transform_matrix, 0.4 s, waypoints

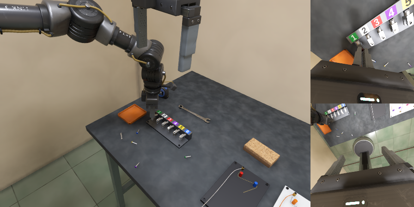R 452 -70 1278, 0 0 -100, 0 -100 0, 110. L 630 190 854, 0 0 -100, -64 -77 0, 7. Camera 238 -327 1420, 49 62 -62, 79 -61 1
right matrix: 1.000 0.001 -0.001 0.452 0.001 -1.000 0.000 -0.070 -0.001 0.000 -1.000 1.278; gripper: 0.110
left matrix: 0.770 -0.638 -0.004 0.630 -0.638 -0.770 0.003 0.190 -0.005 0.000 -1.000 0.854; gripper: 0.007

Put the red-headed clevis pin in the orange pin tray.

right matrix: 1.000 0.001 0.000 0.452 0.001 -1.000 0.000 -0.069 0.000 0.000 -1.000 1.278
left matrix: 0.771 -0.637 0.004 0.629 -0.637 -0.771 -0.001 0.195 0.004 -0.002 -1.000 0.877; gripper: 0.000
